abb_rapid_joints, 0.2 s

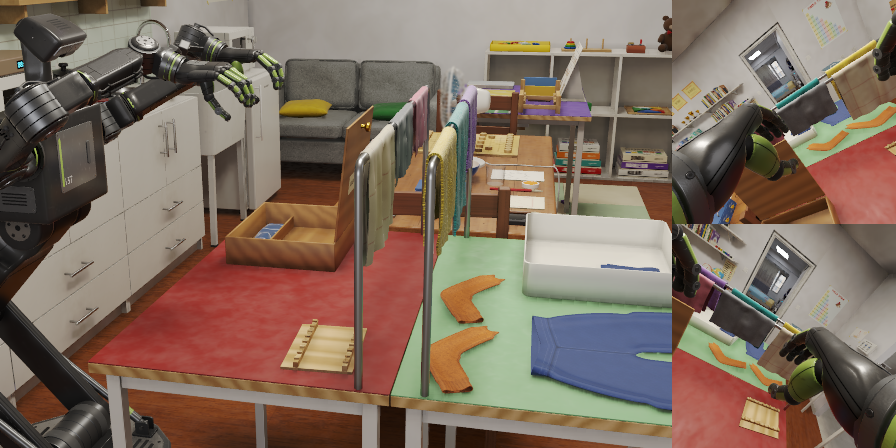R joints 123 37 -86 108 -122 77 -105, 541 -92 1234, 52 10 -85, 85 0 53, 47, tips 15 16 125, 21 78 126, 4 78 125, -12 78 122, -27 80 109. L joints 121 37 -83 107 57 -80 74, 543 96 1240, 53 -9 -84, -84 -1 -53, 45, tips 15 -17 124, 21 -77 125, 4 -77 125, -13 -77 122, -28 -80 110. Torso joints 363. Base. Camera 1137 -1747 1527, -22 93 -30, 97 22 -1
T_ROB_R: MoveAbsJ [122.9,37.4,-86.4,108.0,-121.6,77.2,-104.6], vmax, fine, tool0;
T_ROB_R: g_MoveTo 47.2;
T_ROB_R: Set_thumb [15.4,15.5,124.6];
T_ROB_R: Set_index [20.9,77.7,125.6];
T_ROB_R: Set_middle [4.1,77.8,125.3];
T_ROB_R: Set_ring [-12.4,78.4,121.6];
T_ROB_R: Set_little [-27.1,80.2,109.3];
T_ROB_L: MoveAbsJ [120.5,37.1,-82.7,107.4,56.7,-80.0,73.8], vmax, fine, tool0;
T_ROB_L: g_MoveTo 44.9;
T_ROB_L: Set_thumb [14.7,-17.0,124.5];
T_ROB_L: Set_index [21.3,-76.8,125.3];
T_ROB_L: Set_middle [4.2,-77.0,125.1];
T_ROB_L: Set_ring [-12.6,-77.3,121.5];
T_ROB_L: Set_little [-28.0,-79.6,109.6];
Set_torso [363.3];
Set_base [0.0,0.0,0.0];

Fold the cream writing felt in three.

T_ROB_R: MoveAbsJ [122.4,37.6,-87.1,109.0,-122.6,77.0,-103.5], vmax, fine, tool0;
T_ROB_R: g_MoveTo 47.1;
T_ROB_R: Set_thumb [15.3,15.1,124.6];
T_ROB_R: Set_index [21.0,78.3,125.5];
T_ROB_R: Set_middle [4.0,78.5,125.3];
T_ROB_R: Set_ring [-12.4,79.0,121.5];
T_ROB_R: Set_little [-27.2,80.0,109.3];
T_ROB_L: MoveAbsJ [120.0,37.3,-83.1,108.5,56.0,-79.9,74.8], vmax, fine, tool0;
T_ROB_L: g_MoveTo 45.0;
T_ROB_L: Set_thumb [14.8,-17.0,124.5];
T_ROB_L: Set_index [21.3,-76.5,125.3];
T_ROB_L: Set_middle [4.2,-77.1,125.0];
T_ROB_L: Set_ring [-12.6,-77.0,121.6];
T_ROB_L: Set_little [-27.9,-79.8,109.5];
Set_torso [386.2];
